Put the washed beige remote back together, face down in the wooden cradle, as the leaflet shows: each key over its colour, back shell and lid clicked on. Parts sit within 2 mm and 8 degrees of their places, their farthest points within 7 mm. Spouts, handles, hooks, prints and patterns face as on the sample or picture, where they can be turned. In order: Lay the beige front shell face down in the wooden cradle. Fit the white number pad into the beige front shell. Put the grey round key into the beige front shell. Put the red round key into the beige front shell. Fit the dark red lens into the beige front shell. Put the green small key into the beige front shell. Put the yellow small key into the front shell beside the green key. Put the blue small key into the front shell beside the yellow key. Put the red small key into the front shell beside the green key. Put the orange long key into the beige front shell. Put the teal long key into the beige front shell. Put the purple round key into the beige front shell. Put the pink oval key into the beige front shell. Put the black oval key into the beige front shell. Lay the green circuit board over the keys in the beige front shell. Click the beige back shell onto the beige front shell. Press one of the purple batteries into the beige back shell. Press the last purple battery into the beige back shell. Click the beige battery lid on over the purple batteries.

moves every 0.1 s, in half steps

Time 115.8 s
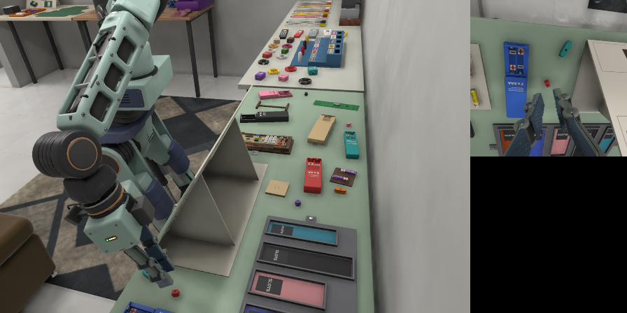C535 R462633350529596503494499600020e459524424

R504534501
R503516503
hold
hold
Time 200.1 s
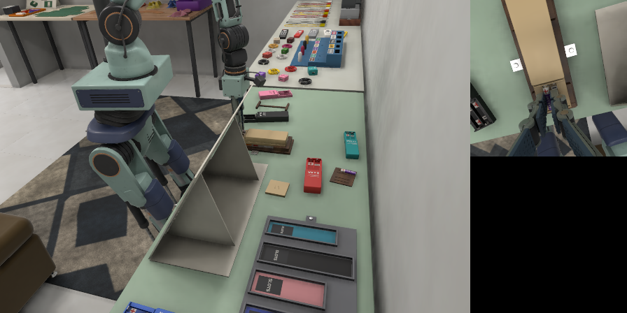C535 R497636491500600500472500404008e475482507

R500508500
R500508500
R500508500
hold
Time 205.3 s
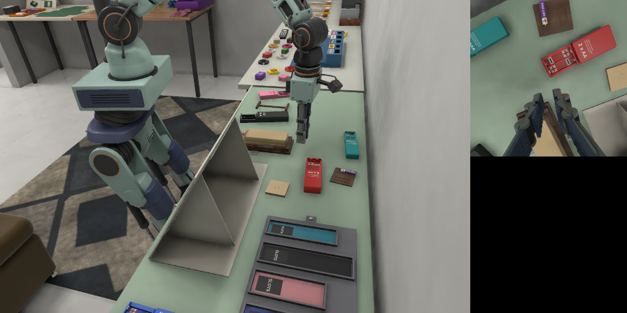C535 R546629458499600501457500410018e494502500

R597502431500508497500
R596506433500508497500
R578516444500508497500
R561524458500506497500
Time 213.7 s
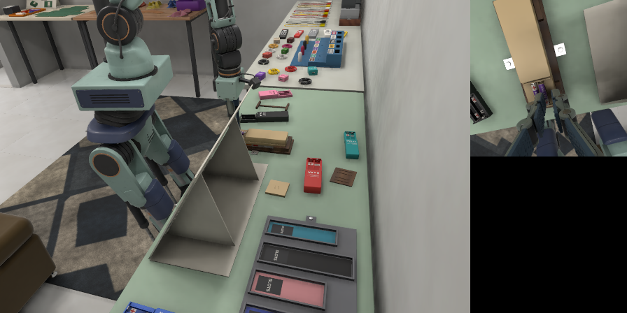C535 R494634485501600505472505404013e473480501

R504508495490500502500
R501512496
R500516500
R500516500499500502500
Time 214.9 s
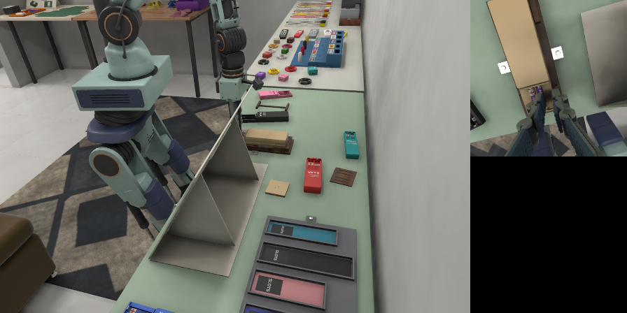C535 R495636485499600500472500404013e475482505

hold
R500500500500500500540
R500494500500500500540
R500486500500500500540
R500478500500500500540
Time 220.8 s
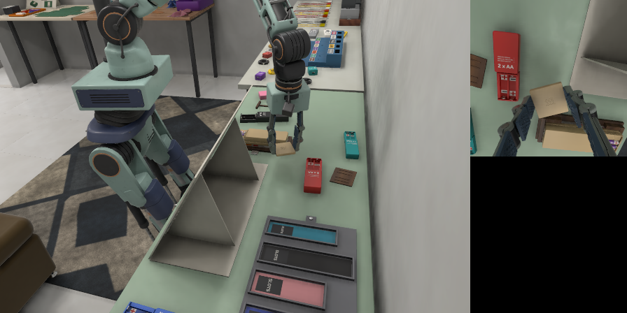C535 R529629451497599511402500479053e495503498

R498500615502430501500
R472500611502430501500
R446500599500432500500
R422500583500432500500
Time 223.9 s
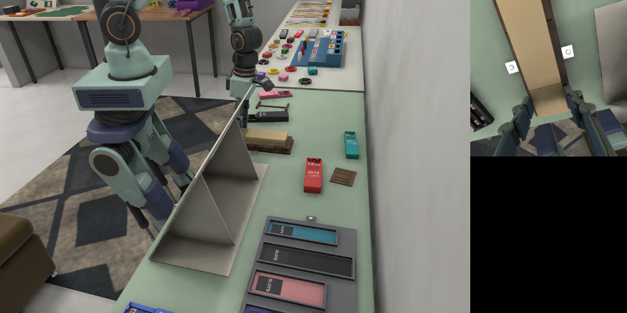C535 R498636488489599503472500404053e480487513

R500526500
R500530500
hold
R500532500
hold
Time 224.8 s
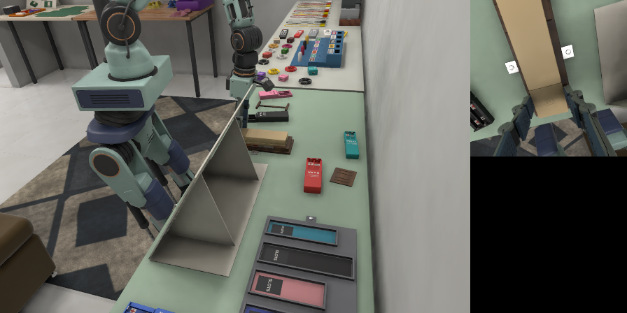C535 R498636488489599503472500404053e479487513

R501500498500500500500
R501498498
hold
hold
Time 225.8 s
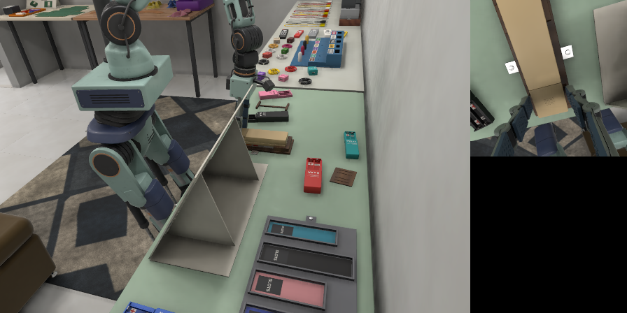C535 R498636488489599503472500404060e479487513

R502486501500500500525
R502470501
R499452502
R497438500
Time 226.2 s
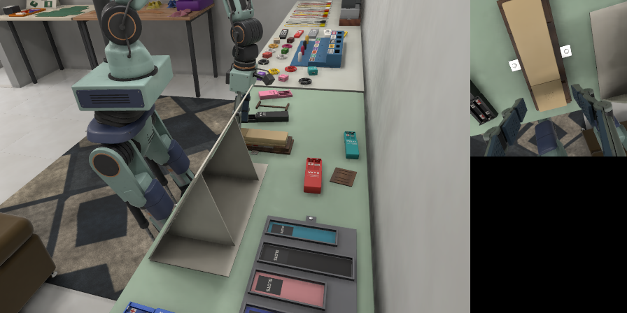C535 R499630488489599503472500404085e474483515

R500430500
R500432500
R500446500
R498466499e473486506
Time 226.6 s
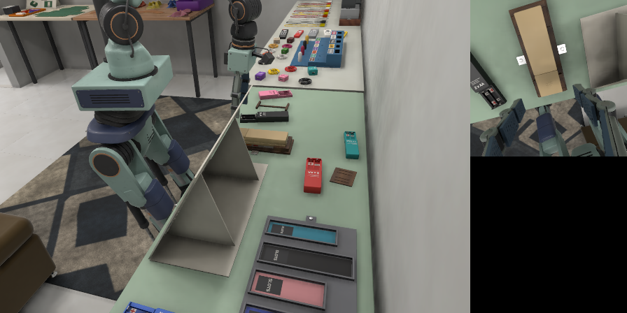C535 R498615488489599503472500404085e463475515

R500484500
hold
R500500500
hold
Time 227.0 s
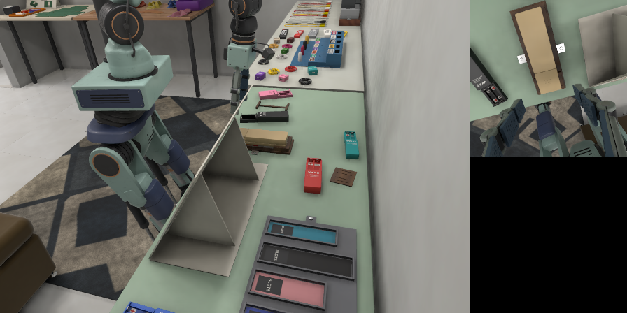C535 R498613488489599503472500404085e461475516

hold
hold
hold
hold
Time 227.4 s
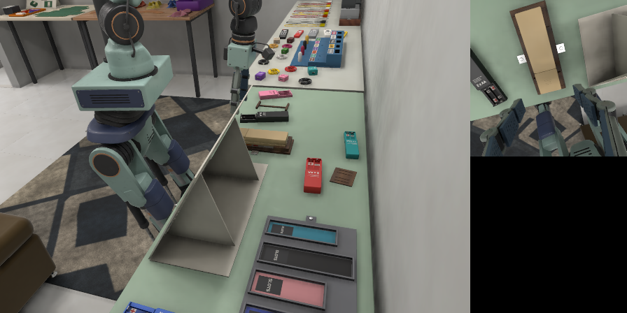C535 R498613488489599503472500404085e461475516

hold
hold
hold
hold
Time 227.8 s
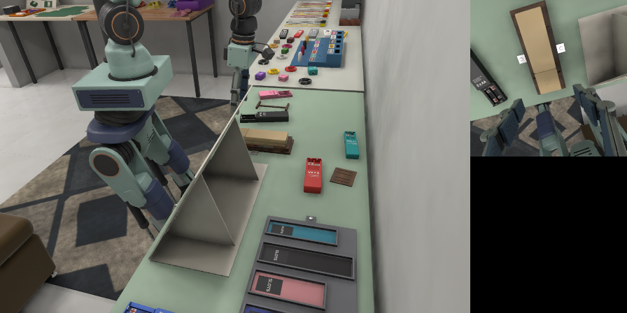C535 R498613488489599503472500404085e461475516

done
